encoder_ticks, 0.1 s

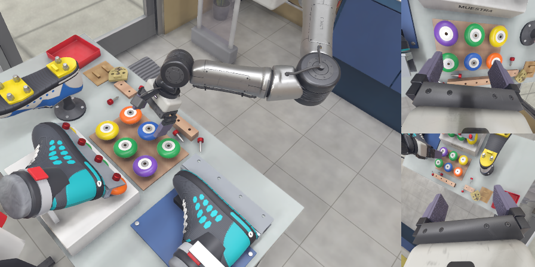R joints 68 50 -38 126 -104 88 33, 485 -192 392, 54 43 -72, 56 -82 -7, 94. L joints 73 38 -79 95 -118 69 51, 623 161 150, 41 -18 -89, -14 -98 13, 94. Torso joints 380. Camera 988 645 865, -47 -39 -79, -69 72 6
2827,2612,1613,3486,870,3053,2427,94,2876,2483,1149,3127,704,2829,2630,94,380

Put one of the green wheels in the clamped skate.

2826,2613,1614,3486,870,3053,2427,94,2913,2428,1038,3085,640,2786,2744,94,381
